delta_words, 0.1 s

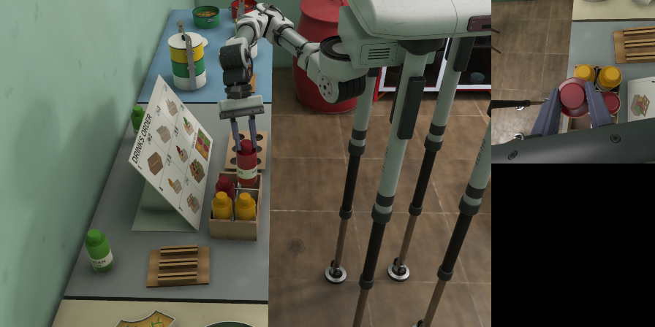R -24 805 1011, 12 82 -57, -98 -1 -22, 31. Base. Camera 1065, -2 65 76, 100 3 0

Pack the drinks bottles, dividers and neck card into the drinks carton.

R down 29 tipaway 0 close 9 B500500500
